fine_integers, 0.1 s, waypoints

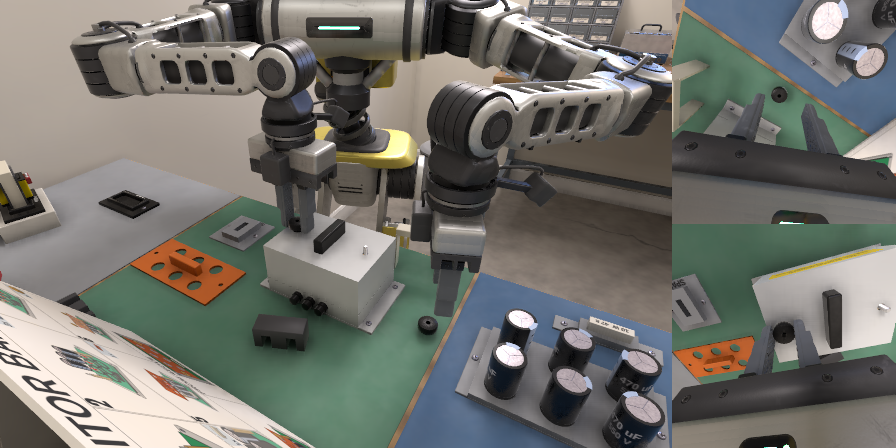R 400 0 101, 0 0 -100, 33 94 0, 25. L 482 208 78, 0 0 -100, 100 5 0, 46. Base. Camera 863 171 408, -82 -20 -54, -22 97 -2
39985,-45,10118,5312,30930,-8,2465,48212,20776,7755,21661,22745,82,4617,0,0,0

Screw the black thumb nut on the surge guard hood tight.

40017,-166,10106,15532,27275,-25,0,48200,20738,7738,21663,22747,88,4617,-24,-14,-4
